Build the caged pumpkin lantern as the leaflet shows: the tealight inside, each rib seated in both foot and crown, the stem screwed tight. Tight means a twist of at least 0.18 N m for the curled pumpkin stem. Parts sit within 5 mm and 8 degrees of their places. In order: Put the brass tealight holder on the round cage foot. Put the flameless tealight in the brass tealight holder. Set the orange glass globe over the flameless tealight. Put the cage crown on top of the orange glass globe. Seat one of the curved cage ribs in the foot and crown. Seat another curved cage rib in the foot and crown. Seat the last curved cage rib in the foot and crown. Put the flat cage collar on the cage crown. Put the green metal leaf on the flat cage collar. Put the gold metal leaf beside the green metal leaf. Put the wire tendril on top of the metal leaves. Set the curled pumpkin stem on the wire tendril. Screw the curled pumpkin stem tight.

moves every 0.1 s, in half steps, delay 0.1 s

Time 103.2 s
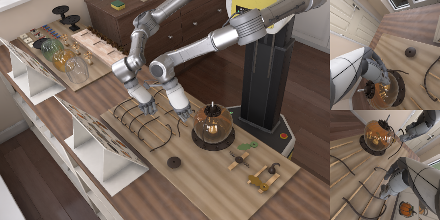C543 R455750517499600506572504431007t517534622i519568624m507547580r489543571e461693612 L497733488522595522459489590000t518457621i520442623m507453570r488458564e559644503

R475562511512518477500 L524512506498490494500
R493550511507510489500
R504528507
R507512505 L504498502
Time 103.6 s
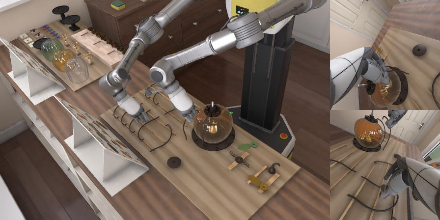C543 R449763519521597515562499422007t517534622i519568624m507547580r489543571e466694602 L501736488524594522449493586000t518457621i520442623m507453570r488458564e558647503

hold
hold
hold
hold
R503496503
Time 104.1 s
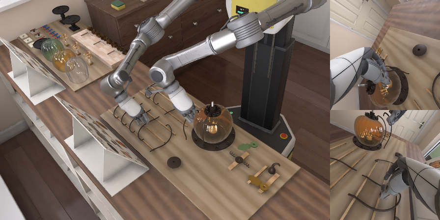C543 R450765519520597515562499422007t517534622i519568624m507547580r489543571e466695602 L501736488525594522449493586000t518457621i520442623m507453570r488458564e558647504

R503494503
hold
hold
hold
R505504503 L511500504
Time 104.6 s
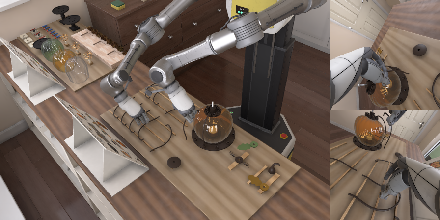C543 R449764519520597515562499422007t517534622i519568624m507547580r489543571e466695602 L501736489525594522449493586000t518457621i520442623m507453570r488458564e558647504

R507512505 L519500507499498498500e502500499
R510520505 L530502511e502492496
R510526505e513510478 L536506514499498496500e506494492
R510526505503500500500 L534506513
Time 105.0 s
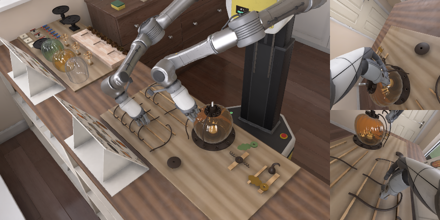C543 R450767520520597515562499422007t517534622i519568624m507547580r489543571e467697602 L505736490525594521448494586000t518457621i520442623m507453570r488458564e559645502

R507514502 L527504511
R508510504 L521506509
L511498504
hold
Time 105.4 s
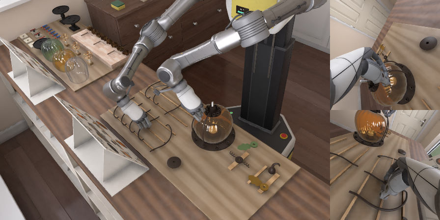C543 R451772520520597516562500422007t517534622i519568624m507547580r489543571e469698600 L510738492527594521448495585000t518457621i520442623m507453570r488458564e561643500

hold
hold
hold
L503500500499498498500
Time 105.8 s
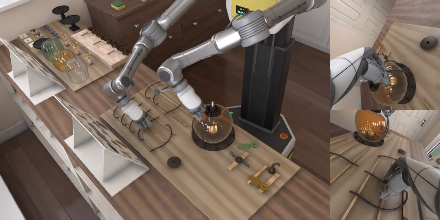C543 R451772521520597516562500422007t517534622i519568624m507547580r489543571e469698600 L511738492527594521448495585000t518457621i520442623m507453570r488458564e561643499

L503504500
L503508500500498497500
L503510500
L503512500499500498500
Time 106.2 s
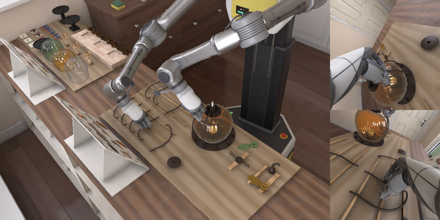C543 R451772521520597516562500422007t517534622i519568624m507547580r489543571e469698600 L511739492528594522447496585000t518457621i520442623m507453570r488458564e560645500

L504512502
L504508502
R504496502
hold
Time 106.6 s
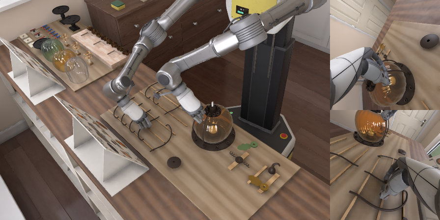C543 R451772520520597516562500422007t517534622i519568624m507547580r489543571e469698600 L511742492529593521447497585000t519457621i520442623m507453570r488458564e560647501

hold
L503500500t501496499i501505498r500501501
Lt500499500i500501500r500501500
Lt500501500i500499500r500499500
Lr500499499
L503496500t500501499i500499499
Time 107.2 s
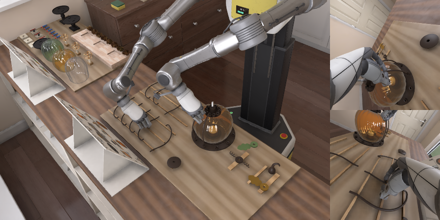C543 R451772520520597516562500422007t517534622i519568624m507547580r489543571e469698600 L510742492529593521447497585000t518458621i520440623m507453570r488458564e560647501

L503492500t500501500i500499500
L500482497t499505500i499495500m500500501r500500501
L494468492501500502500t498509501i498489500m500501505r500500504
L484448490505510506500t498512501i498487500m500500507r501499505
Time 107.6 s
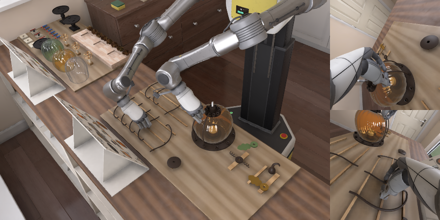C543 R451772520520597516562500422007t517534622i519568624m507547580r489543571e469698600 L510740492529593521447497585000t518461621i519437623m507453570r488458564e560646501

L474436488508520512500t498513500i498488500m500500507r501499505
L470440489514532520500t498512500i499490500m499500505r501499504e526456478
L469454492522544523500m499500504e532464470
L469462492526548525500e540476464
